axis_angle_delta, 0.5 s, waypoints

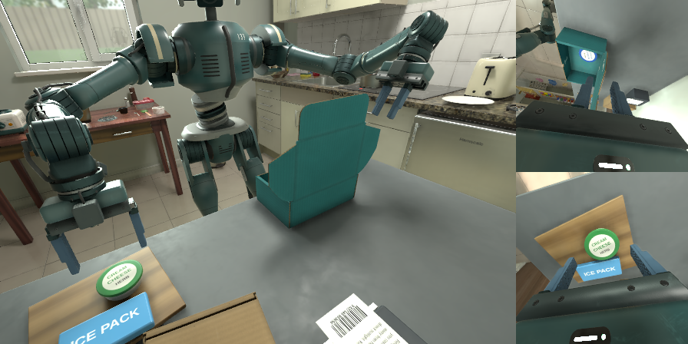R 517 -449 888, 14 0 -99, 0 100 0, 97. L 578 218 1042, -1 -50 -87, 100 0 -2, 32. Base. Camera 925 -370 1203, -76 45 -47, 52 85 -4

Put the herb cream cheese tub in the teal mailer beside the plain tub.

right position: 0.7 0.1 -4.6; gripper: 9.0
left position: 0.0 0.0 0.0; rotation: 0.82 -0.15 0.55 0.1
base: 0.0 0.0 0.0
